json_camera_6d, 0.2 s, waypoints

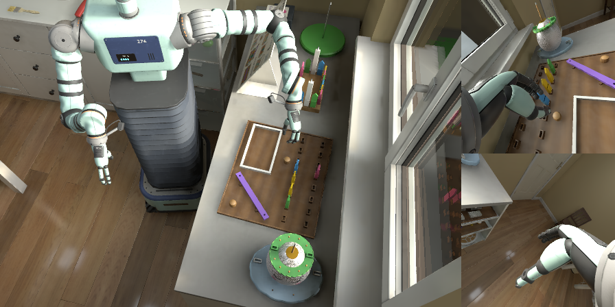R -424 57 1346, 3 52 85, 3 85 -52, 81, tips 13 -10 103, 18 89 104, 3 90 105. L 215 -64 1466, -22 58 78, -42 -78 46, 27, tips 12 -20 104, 18 -59 105, 3 -59 106. Base. Camera 1405, -3 -52 -85
{"right": {"position": [-0.424, 0.057, 1.346], "rotation": [0.999, -0.043, -0.004, 0.035, 0.854, -0.519], "gripper": 0.081, "thumb": [0.013, -0.010, 0.103], "index": [0.018, 0.089, 0.104], "middle": [0.003, 0.090, 0.105]}, "left": {"position": [0.215, -0.064, 1.466], "rotation": [-0.880, 0.230, -0.415, -0.421, -0.781, 0.461], "gripper": 0.027, "thumb": [0.012, -0.020, 0.104], "index": [0.018, -0.059, 0.105], "middle": [0.003, -0.059, 0.106]}, "base": [0.000, 0.000, 0.000]}

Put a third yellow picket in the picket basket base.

{"right": {"position": [-0.424, 0.057, 1.346], "rotation": [0.999, -0.043, -0.004, 0.035, 0.854, -0.520], "gripper": 0.081, "thumb": [0.013, -0.010, 0.103], "index": [0.018, 0.089, 0.104], "middle": [0.003, 0.090, 0.105]}, "left": {"position": [0.217, -0.041, 1.454], "rotation": [-0.804, 0.321, -0.500, -0.557, -0.702, 0.445], "gripper": 0.026, "thumb": [0.012, -0.019, 0.104], "index": [0.018, -0.059, 0.105], "middle": [0.003, -0.058, 0.106]}, "base": [0.000, 0.000, 0.000]}
